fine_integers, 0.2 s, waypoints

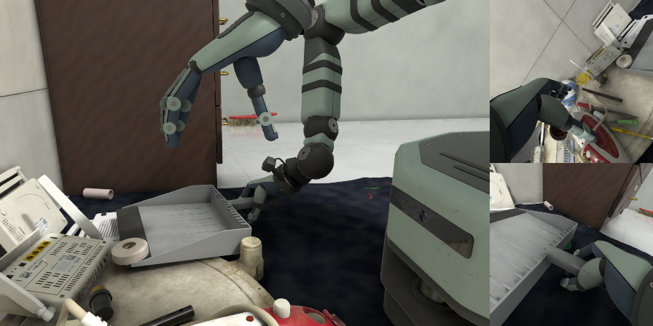R 410 -381 48, 56 15 -81, 28 -96 2, 0, tips 3 21 105, 16 29 85, 3 27 73, -7 23 66. L 466 -39 296, 0 0 -100, -100 0 0, 81, tips 13 10 103, 18 -89 104, 3 -89 105, -11 -90 102. Camera 487 325 368, -11 -95 -27, -99 12 -1
41032,-38116,4758,-28963,-4195,-9288,0,336,2122,10490,1610,2918,8515,304,2693,7342,-652,2263,6605,46609,-3878,29642,22213,-22214,-50,8060,1260,1029,10332,1775,-8900,10427,338,-8949,10526,-1056,-9013,10209

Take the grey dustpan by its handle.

39363,-39428,5758,-27892,-4009,-11062,0,327,2659,10373,1540,2455,8155,355,2498,6808,-599,2165,6237,46617,-3884,29659,22219,-22213,-20,8060,1260,1029,10332,1775,-8900,10427,338,-8949,10526,-1056,-9013,10209
